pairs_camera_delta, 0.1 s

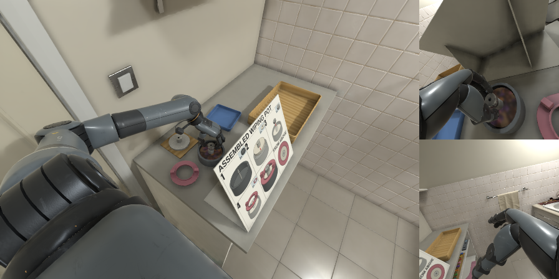R 499 141 296, -24 -18 95, 89 -44 14, 96, tips 17 -13 122, 29 106 123, 6 107 125, -18 107 121. L 4 23 794, 0 63 77, -99 -9 7, 36, tips 17 -20 124, 26 -73 124, 6 -73 124, -13 -40 66. Base. Head 38 49. Camera 695, 0 -65 -76

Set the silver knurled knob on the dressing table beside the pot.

R: position x=+0 y=+0 z=+0 | L: position x=+1 y=+0 z=-1 rotation rx=-0.5 ry=+16.7 rz=+19.6 grip=+1 thumb thumb_x=+0 thumb_y=+0 thumb_z=+0 index index_x=+0 index_y=+0 index_z=+0 middle middle_x=+0 middle_y=+0 middle_z=+0 ring ring_x=+0 ring_y=+0 ring_z=+1 | base forward=+0 left=+0 turn_left=+0.0
